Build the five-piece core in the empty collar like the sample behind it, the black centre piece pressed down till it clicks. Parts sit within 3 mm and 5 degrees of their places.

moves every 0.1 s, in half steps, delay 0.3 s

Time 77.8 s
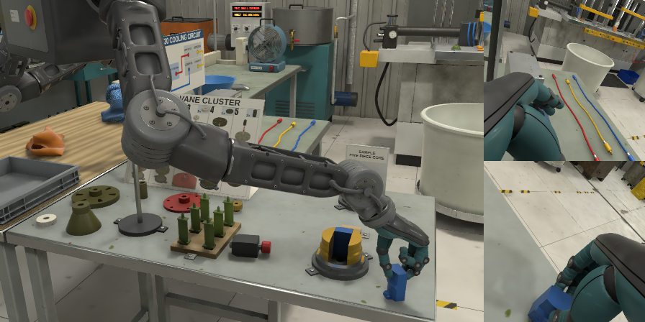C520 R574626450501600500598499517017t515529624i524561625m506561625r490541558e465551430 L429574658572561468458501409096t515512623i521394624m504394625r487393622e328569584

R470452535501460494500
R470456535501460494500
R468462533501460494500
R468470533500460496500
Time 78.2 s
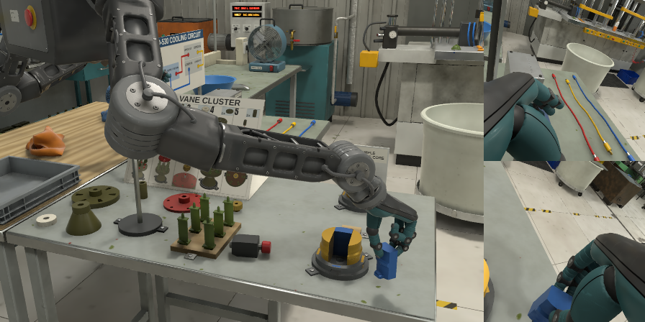C520 R568616456505600501590495542017t515529624i524561625m506561625r490542556e461542422 L429574658572561468458501409096t515512623i521394624m504394625r487393622e328569584

R468480533500460496500e482506502
R468490533499460494500e481518508
R466498532499460494500
R468498533499460494500
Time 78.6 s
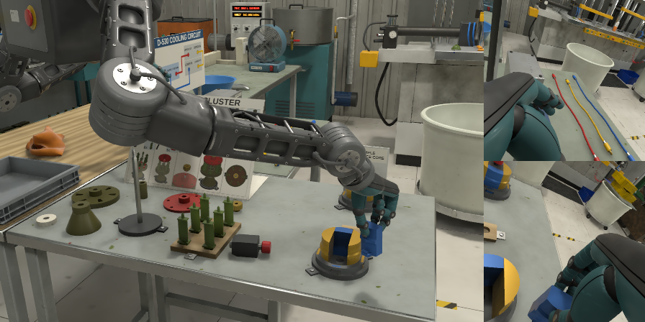C520 R562610462508600503577492564017t515529624i524561625m506561625r490542556e458538420 L429574658572561468458501409096t515512623i521394624m504394625r487393622e328569584

R470498531499460494500
R472500531497464494500
R475500527497468494500
R482500518498476496500
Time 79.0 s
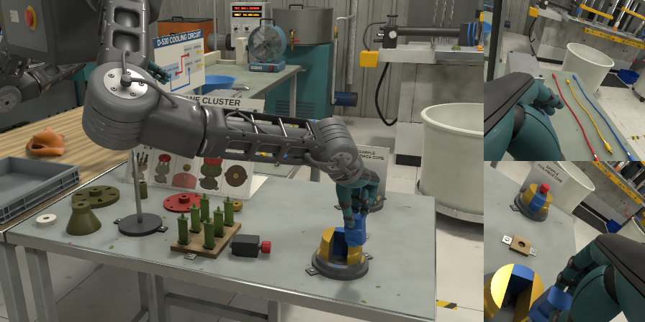C520 R555609469512599505555489583017t515529624i524561625m506561625r490542556e456540420 L429574658572561468458501409096t515512623i521394624m504394625r487393622e328569584

R489500511500486498500
R495500506500494500500
hold
hold
